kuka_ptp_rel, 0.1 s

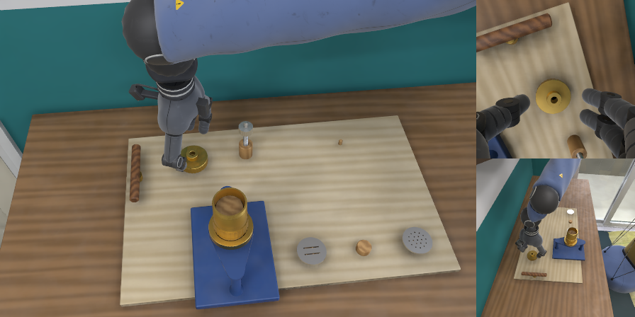R joints 117 9 -134 78 -57 26 -158, 957 -68 856, 12 -6 -99, 71 -70 12, 68, tips 0 -46 177, 15 44 178, -15 44 178. Torso joints 547. Camera 424 88 1551, 53 -26 -81, -46 -89 -1

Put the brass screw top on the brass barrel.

PTP_REL {A1 -1.21, A2 -0.26, A3 -0.21, A4 -1.90, A5 -0.02, A6 2.39, A7 -1.22}
GRIP(66.4)
SET_thumb({thumb_x 0.0, thumb_y 2.1, thumb_z 0.0})
SET_index({index_x 0.0, index_y -2.2, index_z 0.0})
SET_middle({middle_x 0.0, middle_y -2.2, middle_z 0.0})
